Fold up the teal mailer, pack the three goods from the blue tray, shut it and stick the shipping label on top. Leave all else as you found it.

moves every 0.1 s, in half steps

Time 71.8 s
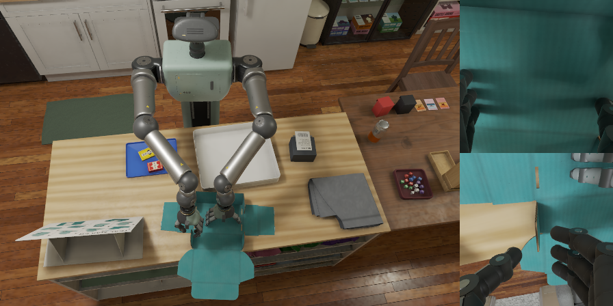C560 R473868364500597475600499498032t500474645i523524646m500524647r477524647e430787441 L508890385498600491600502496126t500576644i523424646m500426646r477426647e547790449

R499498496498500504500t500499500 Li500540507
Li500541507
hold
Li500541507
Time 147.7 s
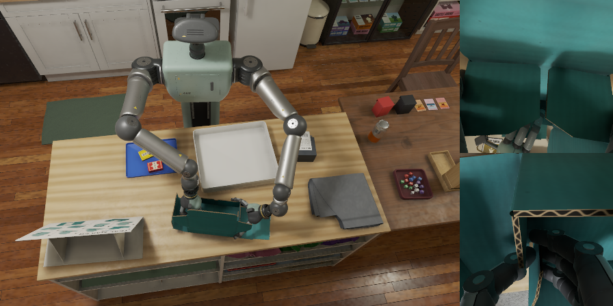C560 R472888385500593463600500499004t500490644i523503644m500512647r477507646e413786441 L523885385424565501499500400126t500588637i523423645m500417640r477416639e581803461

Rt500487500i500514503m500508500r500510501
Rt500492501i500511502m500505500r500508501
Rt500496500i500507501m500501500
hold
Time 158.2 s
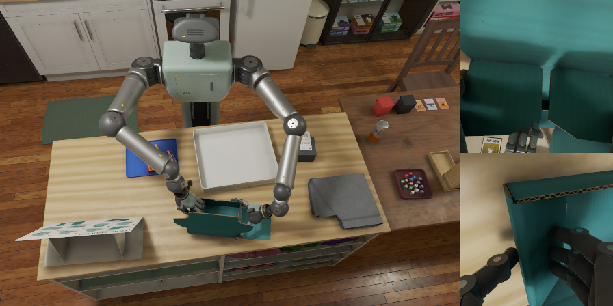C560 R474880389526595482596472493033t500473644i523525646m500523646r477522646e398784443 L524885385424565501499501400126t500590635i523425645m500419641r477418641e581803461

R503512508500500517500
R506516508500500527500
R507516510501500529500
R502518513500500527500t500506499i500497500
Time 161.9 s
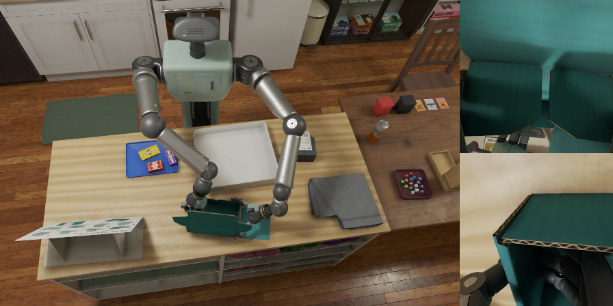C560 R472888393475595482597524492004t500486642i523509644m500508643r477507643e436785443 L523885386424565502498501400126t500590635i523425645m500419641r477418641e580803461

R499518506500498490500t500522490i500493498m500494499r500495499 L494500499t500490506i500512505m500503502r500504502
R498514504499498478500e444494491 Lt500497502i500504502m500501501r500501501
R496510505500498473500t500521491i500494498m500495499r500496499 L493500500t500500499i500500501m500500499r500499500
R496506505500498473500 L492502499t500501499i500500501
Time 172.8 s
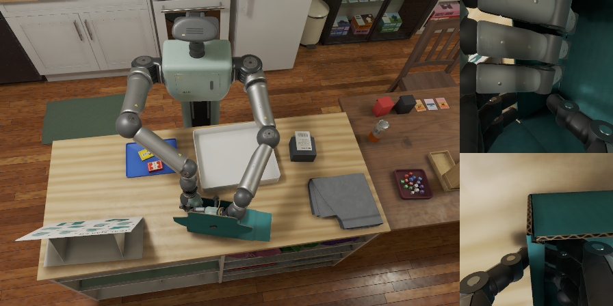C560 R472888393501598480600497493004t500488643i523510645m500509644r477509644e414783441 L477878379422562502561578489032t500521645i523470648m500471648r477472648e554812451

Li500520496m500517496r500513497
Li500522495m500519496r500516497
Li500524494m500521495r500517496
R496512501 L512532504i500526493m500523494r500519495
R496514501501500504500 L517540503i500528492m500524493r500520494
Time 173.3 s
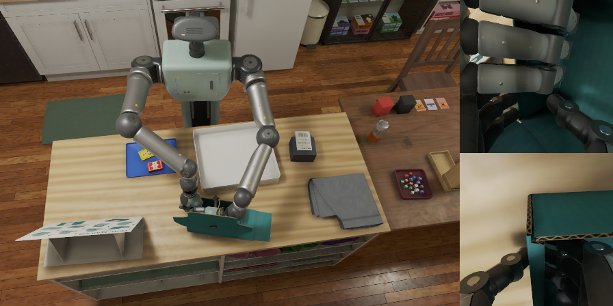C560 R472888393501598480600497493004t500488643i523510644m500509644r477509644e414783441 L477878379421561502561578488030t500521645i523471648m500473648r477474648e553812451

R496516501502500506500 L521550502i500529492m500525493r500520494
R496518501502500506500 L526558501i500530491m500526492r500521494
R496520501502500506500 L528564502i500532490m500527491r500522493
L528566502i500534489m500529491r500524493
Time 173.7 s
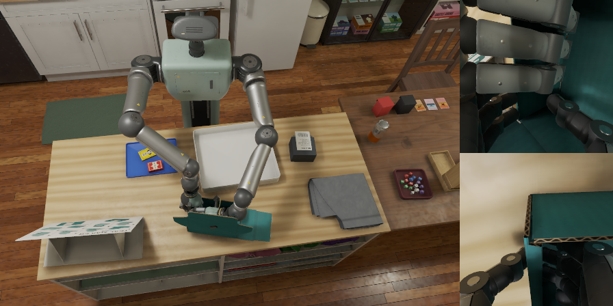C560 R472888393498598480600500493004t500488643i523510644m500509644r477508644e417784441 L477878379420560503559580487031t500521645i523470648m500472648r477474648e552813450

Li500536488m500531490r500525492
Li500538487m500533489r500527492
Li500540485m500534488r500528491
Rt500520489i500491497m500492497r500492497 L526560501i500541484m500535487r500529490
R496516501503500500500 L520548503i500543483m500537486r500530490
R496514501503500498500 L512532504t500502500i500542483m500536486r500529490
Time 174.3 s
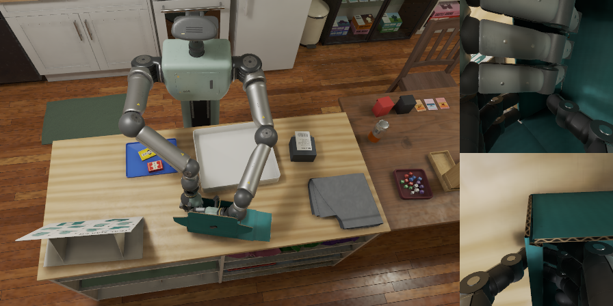C560 R472888393499598480600500493004t500489642i523511645m500510644r477509644e417784441 L476878380420560503559580488028t500521645i523474648m500475648r477477647e552813450

R496512501502500496500 L510518503i500540482m500534486r500527490
R496508501500500497500 L510508503
R496506501500500497500 L511496502m500524488r500517492
R492504503500500497500 L508488501i500524487m500517491r500510495
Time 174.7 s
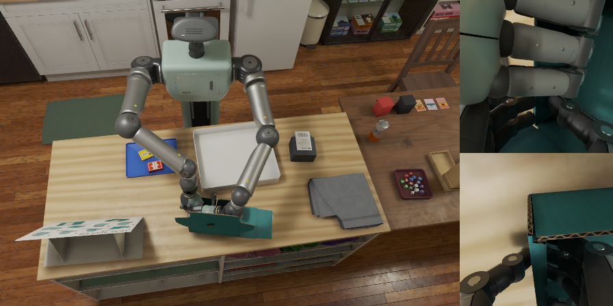C560 R473888393503598481600496493004t500490642i523511645m500511645r477511645e413784441 L474874380422563503562578489010t500522645i523493642m500494642r477495641e554811450

R490504503500502497500t500517491i500489496m500489496r500488495 L508492501i500518490m500510494r500503498
L510498503i500512493m500505497r500491504
Li500508495m500485507r500482507
L507504503i500501499m500478509r500482506
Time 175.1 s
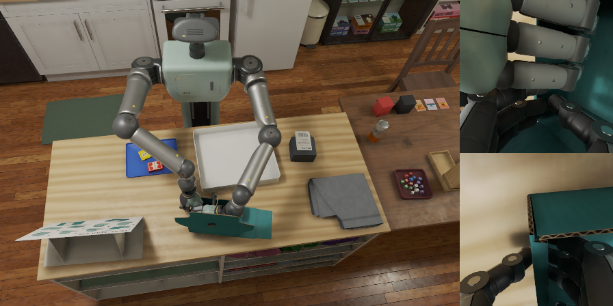C560 R472888393505598481600494493004t500490642i523511645m500511645r477511645e411784441 L476873380423564502564576490004t500522645i523505636m500500638r477492643e555810451

Li500481509m500479508r500488504
L501498504i500477510r500494502
R494504502 Li500480507m500494502
hold
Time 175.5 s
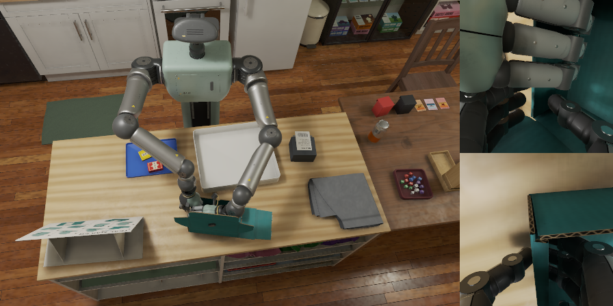C560 R472888393505598481600494493004t500490642i523511645m500511645r477511645e411783441 L476873380423564502564576490025t500522645i523484645m500480646r477480647e555809451

Lr500499500
hold
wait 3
L498502504
hold
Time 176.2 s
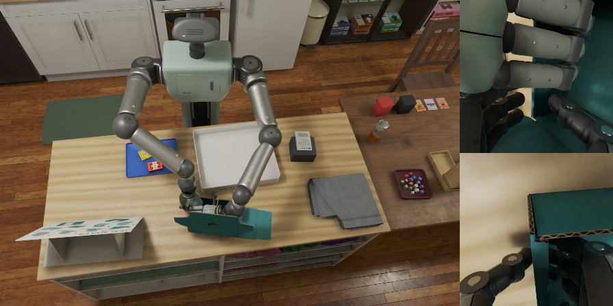C560 R472888393505598481600494493004t500490642i523511645m500511645r477511645e411783441 L476874380423564502564576490026t500523645i523479646m500479647r477479647e555810451

hold
hold
L504506502
L507512503
L507514503
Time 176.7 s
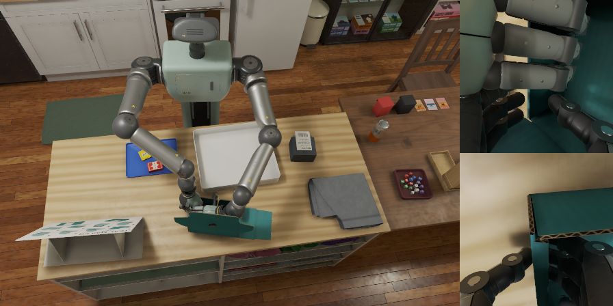C560 R472888393505598481600494493004t500490642i523511645m500511645r477511645e411784441 L476875380423564502564576490026t500523645i523479646m500479647r477479647e555810451

L505516504
L507518503
L510524503
R494506502501500504500 L511530502i500504500
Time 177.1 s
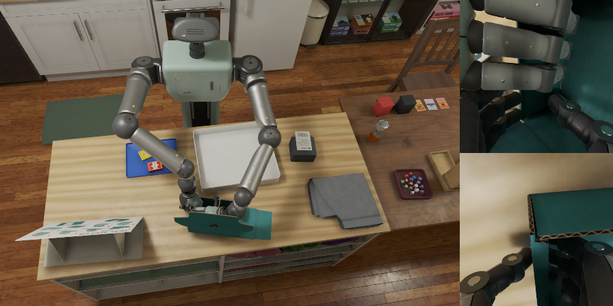C560 R472888393505598480600494493004t500490642i523511645m500511645r477511645e411784441 L477877380423563502563577489030t500523645i523474647m500475647r477476647e555812451

R496510501500500507500 L514536502i500507499m500505499r500503499
R496512501501500509500 L514542502i500511499m500508499r500506499
R496514501501500509500 L514546502i500515498m500512498r500509498
Li500519497m500516497r500512498
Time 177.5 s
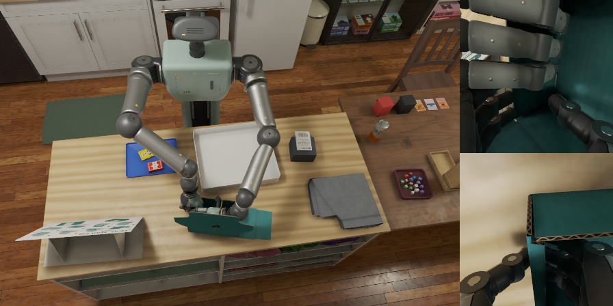C560 R472888393500598480600498493004t500490642i523511645m500511644r477511644e415784441 L479879379421561502561579489038t500523645i523465649m500467648r477470648e554813451

L506542505i500524496m500519496r500514497
Li500527495m500522496r500517497
Li500529494m500524495r500518496
Li500532493m500526494r500520496
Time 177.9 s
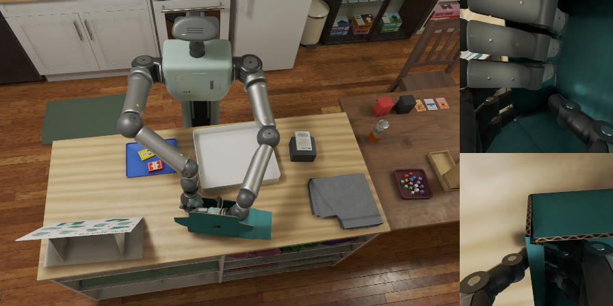C560 R472888393500598480600499493004t500490642i523511645m500511644r477510644e415784441 L479879379420560502560579489036t500523645i523465649m500469648r477471648e554813451

Li500534491m500527493r500521495
Li500535490m500528493r500522494
L508544504i500536489m500528492r500522494
R494516502502500506500 L511548505i500536488m500528491r500522493
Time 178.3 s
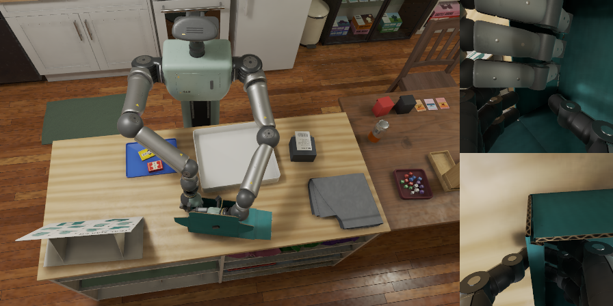C560 R472888393500598480600499493004t500490642i523511645m500511644r477511644e415784441 L479878379420560503559580489032t500523645i523471648m500473648r477474648e554813451

R496518501501500509500 L512554504i500536487m500529491r500522493
R496520501503500510500t500517492i500488495m500489496 L512560504i500536487m500529490r500522492
R496522501 L514562502i500538486m500530490r500523492
R494524502502500506500 Li500539486m500531489r500524492
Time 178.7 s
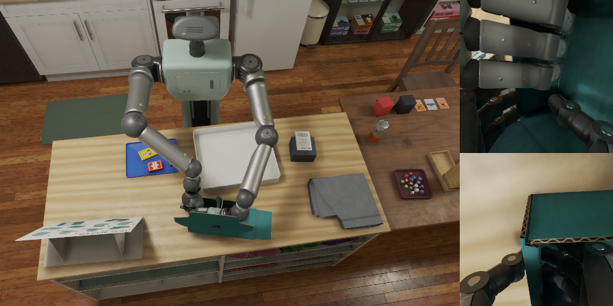C560 R472888393496598480600503493004t500489642i523511645m500510644r477510644e419784441 L479878379419559503558581488032t500523645i523471647m500473648r477475648e552813450

Rt500519489i500490496m500490497r500491497 Li500540485m500532488r500525491
L515562504i500541484m500533488
Li500542483m500533487r500526490
L515564504m500534487
Rt500517491i500491497m500491497r500492497 Lm500534486r500526490
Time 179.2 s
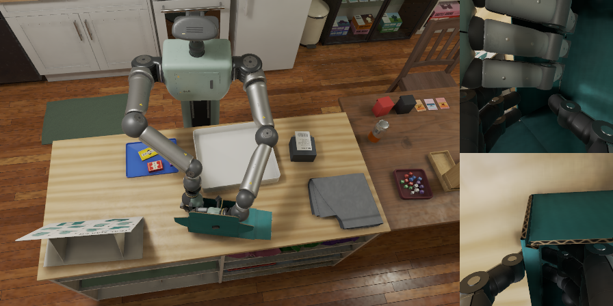C560 R472888393495598480600504493004t500490642i523512644m500511645r477510644e420784441 L478878379419558503558581489030t500523645i523473647m500475648r477476647e552814450

R494520502504500502500t500514494i500492498m500493498r500493498 Lm500535486r500526489
R494518502t500511495i500494498m500494498r500494499 Lm500535485r500526489
R494516502503500500500t500510496i500494499m500495499r500495499 Li500541482m500535485r500527489
R494512502502500499500t500509497i500495499r500495499 Lm500536484
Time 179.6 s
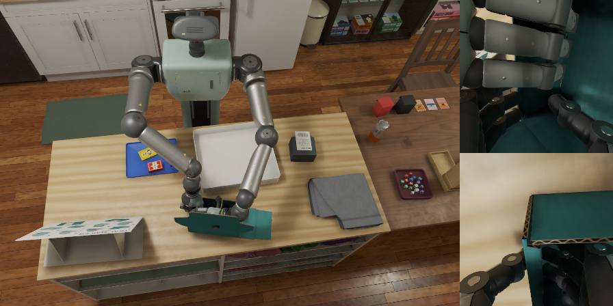C560 R472888393496598480600502493005t500490642i523512645m500512645r477511645e419784441 L478878379419558503558581489029t500523645i523474647m500476647r477477647e552813450

R496510501502500499500t500508497m500495499 Lm500536484
R502504496501500502500t500507497 L500504497500500500500t500501500i500539483r500526489
L502504496i500539483
L509516496r500517491
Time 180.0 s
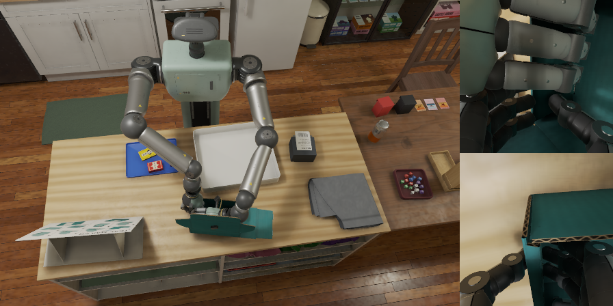C560 R473888392497598480600502493005t500490642i523512646m500512646r477512646e419784441 L476875379417555505554583489014t500523645i523490643m500492643r477493641e552813450

Li500523488m500518490r500507496
Li500520489m500515492r500504498
R492506503t500511494i500492497m500492496r500491496 L520526501501496487500t500499500i500519491m500514493r500502499
Rt500513494m500491496 L526520501500494476500i500517492m500511494r500500501
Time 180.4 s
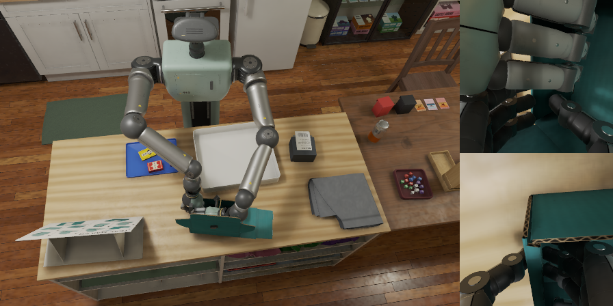C560 R473888392497598480600502493005t500490642i523512646m500512645r477512645e419784441 L477875379419559504558581490015t500523645i523489644m500490643r477492641e553812450

R492508503t500514493i500490496m500490496r500489496 L528518502498494472500i500516493m500510495r500498502
Ri500490497m500490497 Li500516492m500510495r500490504
Rt500513494 L518520502i500516492m500509495r500487504
Li500515492m500509496r500489503
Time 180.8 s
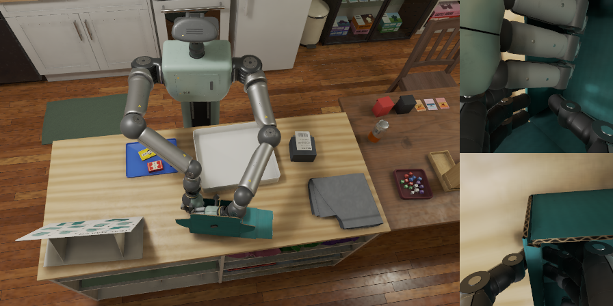C560 R473888392497598480600502493004t500490642i523512646m500512646r477512645e419784441 L478875379424565502565576490019t500523645i523484646m500486645r477484645e555810450

L514520502501500494500i500515493m500508497
R492508503 Li500515493m500508497r500497501
L511522502m500508497
L510530503i500515493m500507497
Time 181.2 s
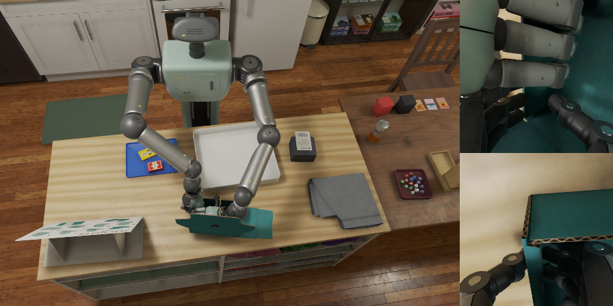C560 R473888392497598480600502493004t500490642i523512646m500512646r477512645e419784441 L479876379424565502565576491023t500523645i523481646m500482645r477480646e554810450

L510538503m500508498
L511546502i500517493m500508498
L512552504
L514558502
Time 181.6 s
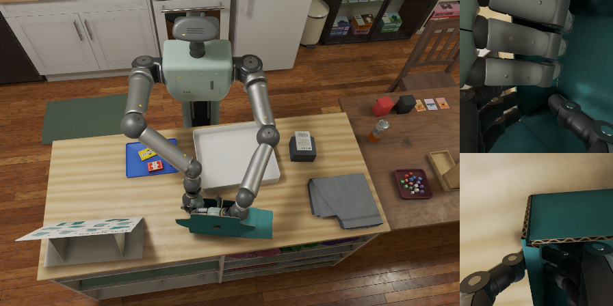C560 R473888392497598480600502493004t500490642i523512646m500512646r477511646e419784441 L481878378423563502563577490032t500523645i523472647m500473647r477475647e553811450

L512560504i500525492m500516497
L508556504499498488500i500529492m500520497r500507499
Li500533490m500523495r500510498
Li500535489m500526494r500513497
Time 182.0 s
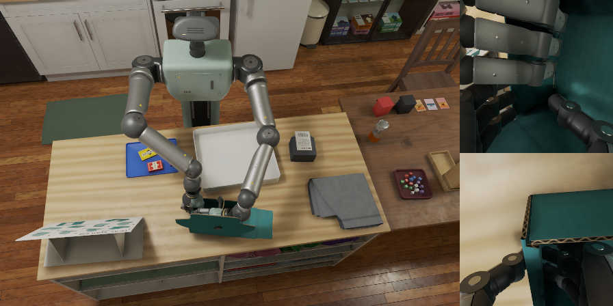C560 R473888392497598480600502493004t500490642i523512646m500512646r477511646e419784441 L482879378422562502561578490036t500523645i523467648m500469648r477470648e553812451

Li500538488m500528494r500515497
Li500539487m500529493r500516496
Li500541486m500531492r500517496
Rt500508497i500495498m500495498r500494498 Li500542485m500532491r500518495
R492506503t500501500i500499500m500499500r500499500 L505552504i500542484m500532491r500519495
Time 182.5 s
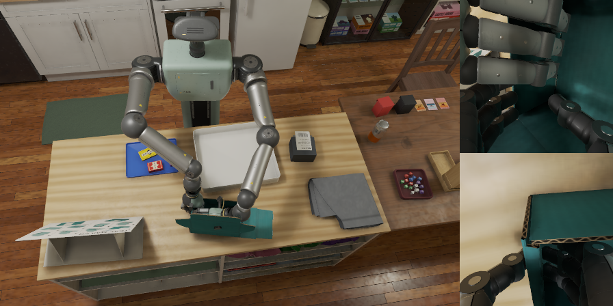C560 R473888393497598480600502493005t500490643i523512646m500512646r477512646e419784441 L481878378421561502561579490033t500523645i523471648m500472648r477473648e553812450

Rt500499500i500501500m500501500r500501500 L505552504i500543483m500533490r500519494
R491504501 L508552504i500543482m500533489
R492494503502500499500t500499500i500500499m500500499r500500499 Li500542481m500532489r500518494
R495476506500502493500t500498499i500500499m500500499r500500499 L510554503m500532488r500517494
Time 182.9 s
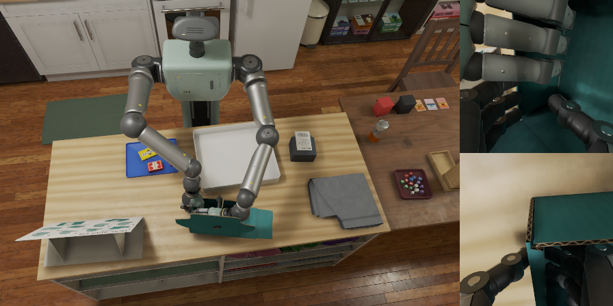C560 R473888393497598480600501493009t500489643i523515647m500515646r477515646e418784441 L480877378421561503561579490029t500523645i523474648m500476648r477477647e553812450

R495462511501502487500t500498500 Lr500517494
R494454512502500486500 Li500540481m500532488r500517494
R494452512502500486500 Li500539481m500531488r500516494
R494450509504500485500 Li500539480m500531488
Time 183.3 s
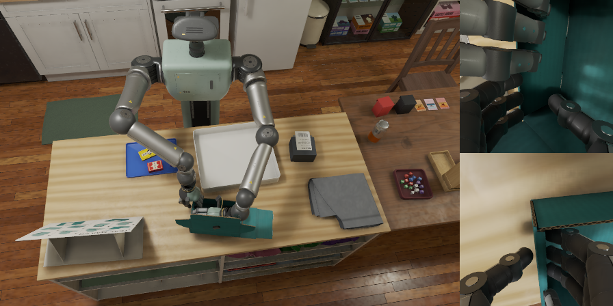C560 R472878397507598481599491493012t500487643i523516646m500516646r477516646e407779442 L480877379421562502561578490027t500523645i523476647m500478647r477479647e553812450

R487456506512500482500r500497499
R478474503521498478500i500498499m500497499e438498512
R477490499519496479500m500499500r500499500 Lm500530488
R488498496512496489500t500497501i500501501m500501501r500501501 Lm500530488r500514495
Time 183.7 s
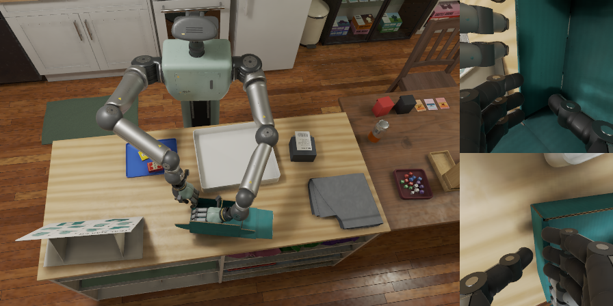C560 R469872399522597492597477492010t500487643i523515645m500514645r477514645e395779445 L479877379421562502561578490026t500523645i523477646m500479646r477480646e553812450

Rt500496502i500502501m500502501r500502501
Rt500496502m500502501r500502501
Rt500496501 Lr500513496
hold
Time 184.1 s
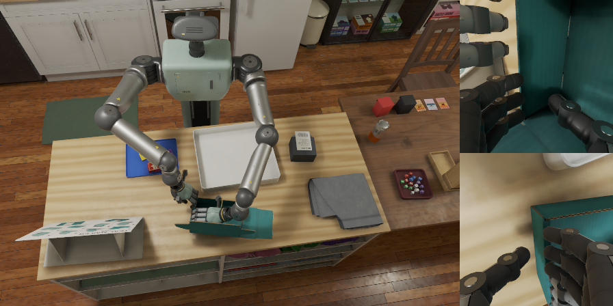C560 R469872399523597494597476493015t500483644i523516646m500516647r477516646e395779445 L479877379421562502561578490026t500523645i523478646m500479646r477481646e553812450

Rm500501500r500501500 Lr500512496
R501506494
R503508493 Li500538481
Li500537482r500511497
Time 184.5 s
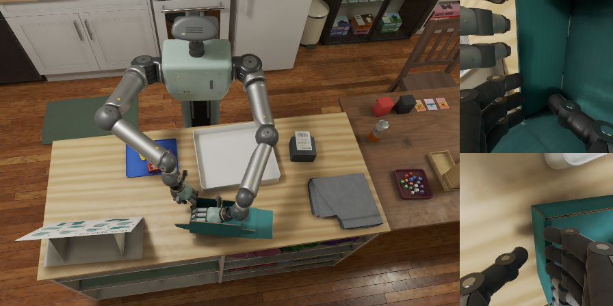C560 R469872398523597494597476493018t500482644i523516646m500517647r477517647e395779444 L479877379421562502561578490026t500523645i523478646m500479646r477481646e553812450

hold
hold
R502508496503500500500
R502516496 Lr500510497
R502518496503500500500 Lm500529489
